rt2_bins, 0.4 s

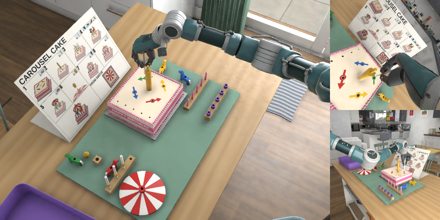R 521 -640 170, 0 -1 -100, 93 -36 0, 5, tips 15 36 124, 23 54 125, 7 58 125, -10 43 56, -22 42 51. Base. Camera 595 235 1143, -10 -56 -82, -99 17 0

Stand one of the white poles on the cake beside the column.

0 128 128 117 128 128 128 255 128 128 128 128 128 128 128 128 128 128 128 128 128 128 128 128 128 128
